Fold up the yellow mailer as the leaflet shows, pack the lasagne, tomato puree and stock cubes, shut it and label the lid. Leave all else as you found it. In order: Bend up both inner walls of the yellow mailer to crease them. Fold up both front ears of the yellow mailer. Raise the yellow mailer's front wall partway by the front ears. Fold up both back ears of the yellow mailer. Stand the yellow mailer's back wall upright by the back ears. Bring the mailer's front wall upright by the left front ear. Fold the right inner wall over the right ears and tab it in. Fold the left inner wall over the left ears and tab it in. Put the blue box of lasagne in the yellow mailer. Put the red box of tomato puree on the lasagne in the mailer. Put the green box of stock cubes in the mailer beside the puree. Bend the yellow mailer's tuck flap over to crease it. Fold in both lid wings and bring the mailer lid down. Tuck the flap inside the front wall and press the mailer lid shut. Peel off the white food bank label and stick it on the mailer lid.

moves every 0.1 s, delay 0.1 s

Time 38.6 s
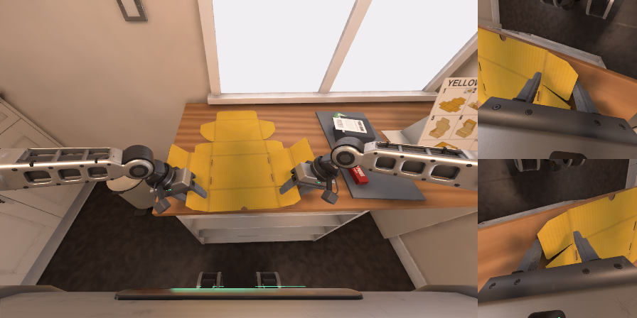C552 R542623309461592497408461494059e618546271 L465623304540592502408540494059e384545273 E500552

R489483499499500510500e503498495 L512483500501500490500
R486483499499500511500e503497496 L514482501500500489500
R482484499500500509500e500499500 L518483501500500491500
R479486499500500506500 L521486501501500494500
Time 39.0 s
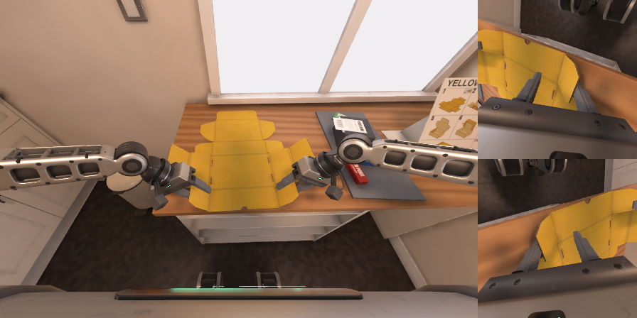C552 R537615309446584496416446495059e620545269 L471616305554584503416554495059e382544271 E500552

R478490499 L522490501
R478494499500500501491 L522494501500500499491
R477502499 L522502502e514504518
R477509499500500500491 L522509502500500500492
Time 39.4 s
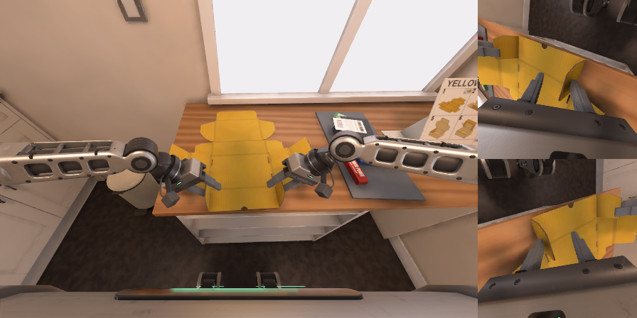C552 R527612308443582496418443495050e617546272 L481612305557582504418557495050e385545275 E500552

R479515499 L521514501
R483518499 L518518500
R487518499 L513519500
R492516499 L509517500
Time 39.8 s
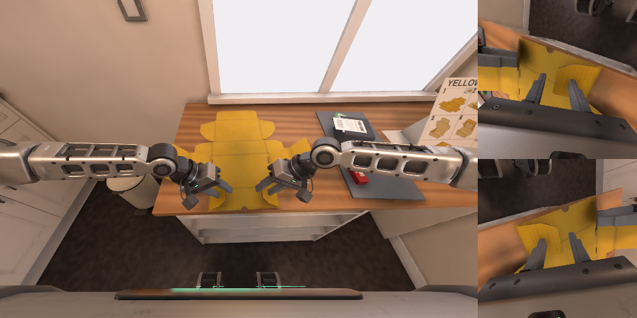C552 R519617308443582496418443495042e612550278 L489617306557582504418557495042e392549282 E500552

R496511499 L504510500
R499504500500500500497 L501503500500500500497
R502498500503501497500 L498499500502499503500
R504495500505503494500 L496496500504497506500
